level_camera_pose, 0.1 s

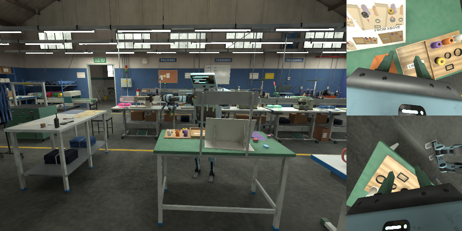R -9 444 2113, 1 100 -1, 64 0 77, 56. L 391 321 1779, -20 90 -38, -85 3 52, 55. Base. Camera 627, 0 21 98, 100 -1 0
R498611778501600499564500577056 L598580695480590462415503552055 B500500500

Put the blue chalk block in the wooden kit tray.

L609580688482590459411503546055
